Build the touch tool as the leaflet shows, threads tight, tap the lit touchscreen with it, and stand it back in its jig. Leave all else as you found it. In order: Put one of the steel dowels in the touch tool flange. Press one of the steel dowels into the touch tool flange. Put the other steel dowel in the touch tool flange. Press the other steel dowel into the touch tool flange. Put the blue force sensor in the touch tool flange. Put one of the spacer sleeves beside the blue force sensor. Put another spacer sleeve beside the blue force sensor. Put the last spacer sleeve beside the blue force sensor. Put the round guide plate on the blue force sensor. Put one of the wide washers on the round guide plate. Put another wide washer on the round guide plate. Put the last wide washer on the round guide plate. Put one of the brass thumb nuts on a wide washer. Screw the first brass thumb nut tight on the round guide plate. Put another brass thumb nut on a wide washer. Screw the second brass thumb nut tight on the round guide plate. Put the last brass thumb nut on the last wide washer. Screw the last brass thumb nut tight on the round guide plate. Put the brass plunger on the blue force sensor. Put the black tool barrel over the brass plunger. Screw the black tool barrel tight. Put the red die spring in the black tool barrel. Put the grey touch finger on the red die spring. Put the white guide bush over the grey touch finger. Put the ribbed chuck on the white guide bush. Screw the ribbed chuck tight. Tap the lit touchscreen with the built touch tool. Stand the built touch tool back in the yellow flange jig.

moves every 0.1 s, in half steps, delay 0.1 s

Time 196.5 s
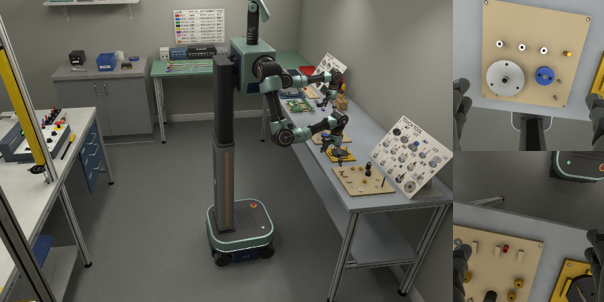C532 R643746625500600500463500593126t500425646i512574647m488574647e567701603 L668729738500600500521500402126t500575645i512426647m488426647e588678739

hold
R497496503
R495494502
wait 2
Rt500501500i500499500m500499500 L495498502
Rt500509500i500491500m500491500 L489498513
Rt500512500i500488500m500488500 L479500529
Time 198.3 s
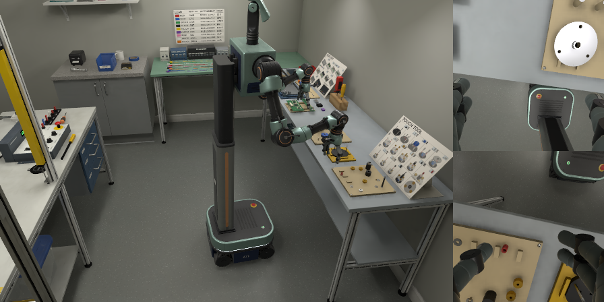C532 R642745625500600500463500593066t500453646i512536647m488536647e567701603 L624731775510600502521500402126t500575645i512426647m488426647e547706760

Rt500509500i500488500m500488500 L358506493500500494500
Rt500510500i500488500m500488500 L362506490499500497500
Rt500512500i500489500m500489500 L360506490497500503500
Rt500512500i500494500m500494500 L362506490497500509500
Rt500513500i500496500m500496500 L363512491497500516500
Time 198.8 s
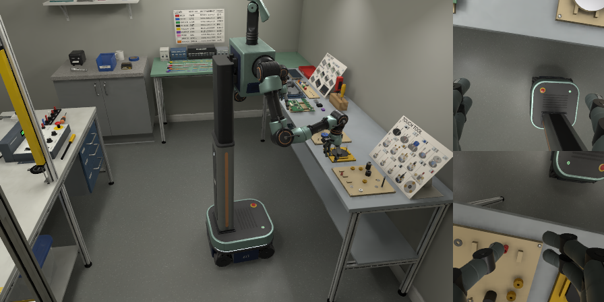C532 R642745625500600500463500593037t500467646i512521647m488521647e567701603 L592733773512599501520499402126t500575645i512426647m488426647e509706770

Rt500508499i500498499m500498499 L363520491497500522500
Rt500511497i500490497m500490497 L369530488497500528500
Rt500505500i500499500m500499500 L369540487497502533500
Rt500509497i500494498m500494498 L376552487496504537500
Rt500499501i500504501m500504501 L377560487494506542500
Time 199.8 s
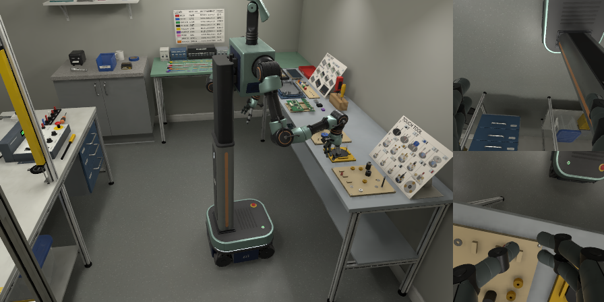C532 R642745625500600500463500593020t500481645i512518646m488518646e567701604 L526758766452588495513501401126t500575645i512426647m488426647e476692762

L393570486494506540500
L403564488496506537500
L421552490496506530500
L443538493497504522500
L465522496498502512500
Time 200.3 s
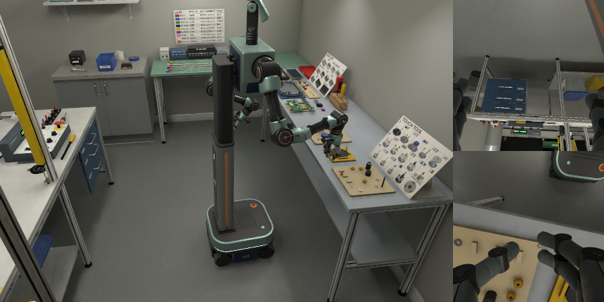C532 R642745625500600500463500593020t500481645i512518646m488518646e567701604 L501774762426567494508500400126t500575645i512426647m488426647e478694753

L482512498
hold
L498500499500500500500
hold
hold
hold
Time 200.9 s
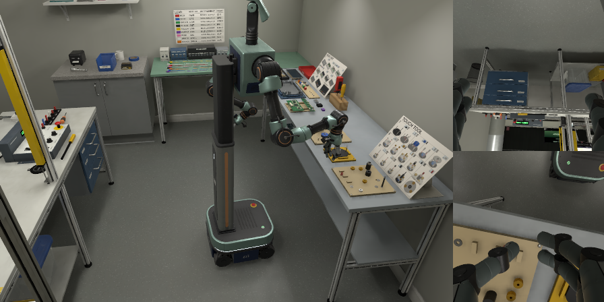C532 R642745625500600500463500593020t500481645i512518646m488518646e567701604 L498776762424564494507500400126t500575645i512426647m488426647e478694753

hold
R500500500
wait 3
B500502500
B502508501
B506518503
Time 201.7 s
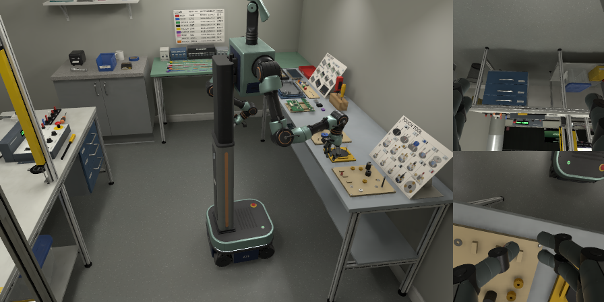C532 R643746625500600500463500593020t500481645i512518646m488518646e567701605 L498776762424564495507500400126t500575645i512426647m488426647e478694754

B510530505
B513541507
B515549509
B517556510
B518562511
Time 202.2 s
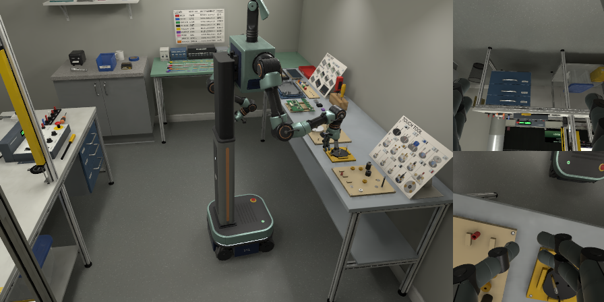C532 R646745648500600500460500592020t500481645i512518646m488518646e572701629 L498776781424564493509500400126t500575645i512426647m488426647e478694775

B519564511
B520566511
B520567511
B519564511
B518559510
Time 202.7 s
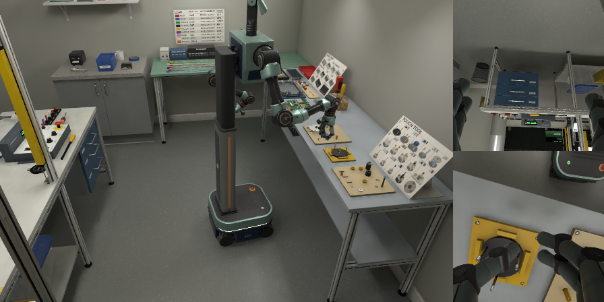C532 R650746688500600500457500590020t500481645i512518646m488518646e576701666 L497776815424564490513500401126t500575645i512426647m488426647e477694808

B516551509
B513544508
B510535506
B507523504
B504512502
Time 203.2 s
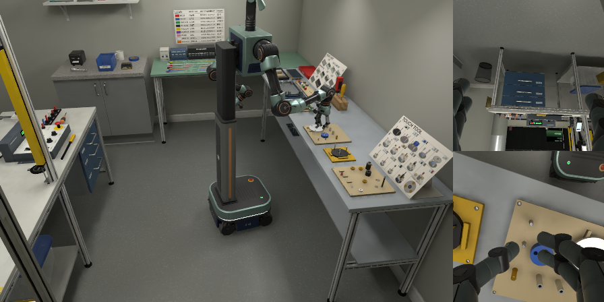C532 R652745717500600500454501589020t500481645i512518646m488518646e579701689 L496777840425564487516499401126t500575645i512426647m488426647e476694829

hold
hold
hold
hold
hold
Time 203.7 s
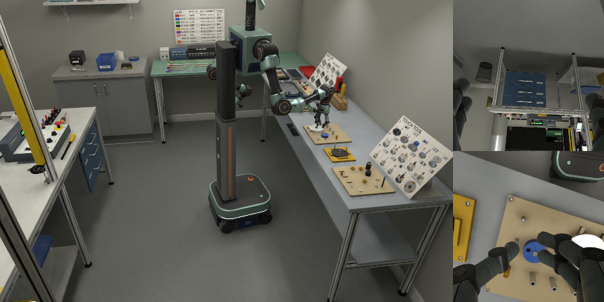C532 R652746717500600500454500589020t500481645i512518646m488518646e579701690 L496776840425564487516500401126t500575645i512426647m488426647e476694830

R499500504
R498510499500502500500
R498524495500506500500
R499546491500512500500
R498562489500514500500
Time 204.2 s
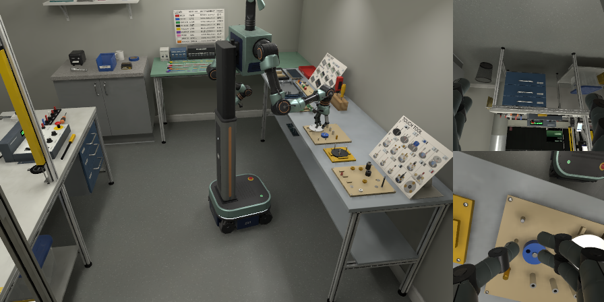C532 R652749718500600500457500590020t500481645i512518646m488518646e578702691 L495776841425564487516500401126t500575645i512426647m488426647e476694830

R498560493500512500500
R498548495498510499500
R499532497
R499518497500504500500
R499508497
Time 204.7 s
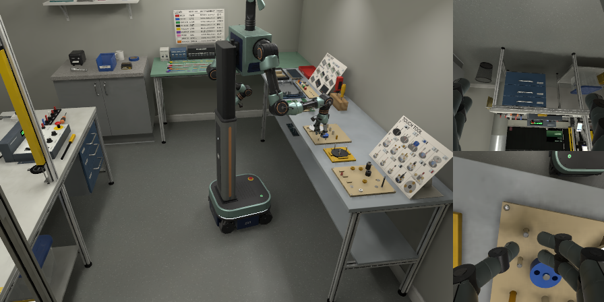C532 R652762716500600499465500594020t500481645i512518646m488518646e576703693 L496776841425565487516500401126t500575645i512426647m488426647e476694830

hold
hold
hold
R499510497
R499520496501500498500
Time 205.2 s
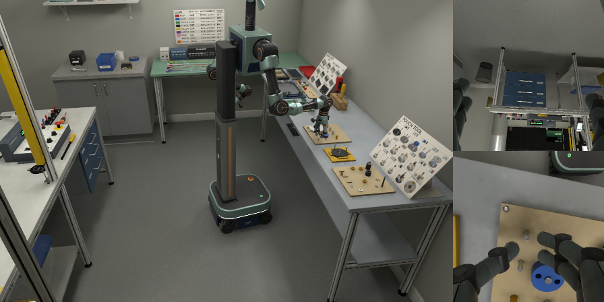C532 R652764715500600500466500594020t500481645i512518646m488518646e576703693 L495776841425564487516500401126t500575645i512426647m488426647e476694830

R499524497
R498520499
R500510500
hold
hold
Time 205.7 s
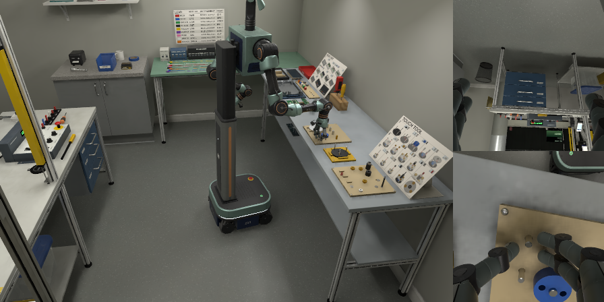C532 R652768715500600500466500594020t500481645i512518646m488518646e576704694 L496776841425564487516500401126t500575645i512426647m488426647e476694830

Rt500504500i500497500m500497500
Rt500505500i500496500m500496500
Rt500505500m500496500
Rt500505500i500496500m500496500
Rt500505500i500496500m500496500
Rt500505500i500496500m500496500
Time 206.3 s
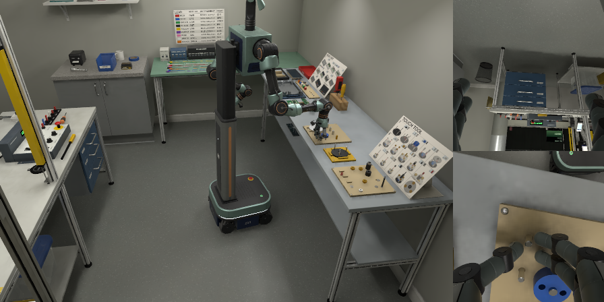C532 R652768715501600500466500594009t500487645i512513646m488513646e576703694 L495776841425564487516500401126t500575645i512426647m488426647e476694830

Rt500505500i500496500m500496500
Rt500505500i500496500m500496500
Rt500501500i500501500m500496500
Rt500499500m500496500
Rt500502499i500498499m500501500
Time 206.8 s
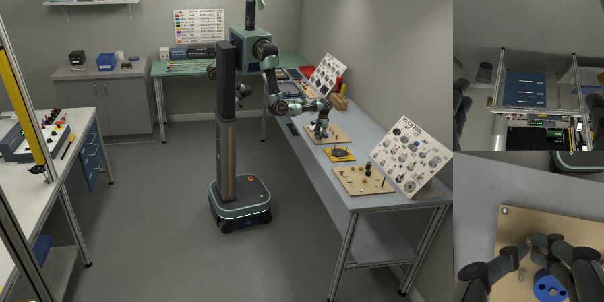C532 R652768715501600500466500594001t500491646i512512647m488507646e576703694 L495776841425564487516500401126t500575645i512426647m488426647e476694830

Rt500506498i500495499m500499499
Rm500499499
hold
Ri500494498
Rt500503499
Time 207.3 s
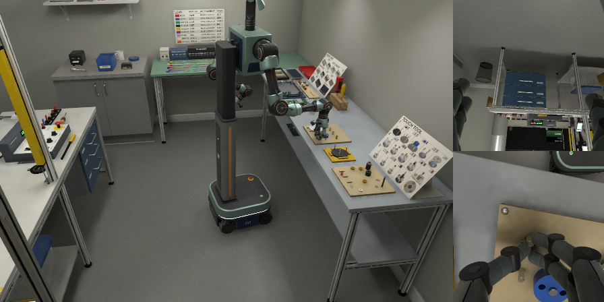C532 R652768715501600500466500594000t500494645i512512647m488506646e576703694 L495776841425564487516500401126t500575645i512426647m488426647e476694830

hold
hold
R498486499
R499470497
R499452485501508503500
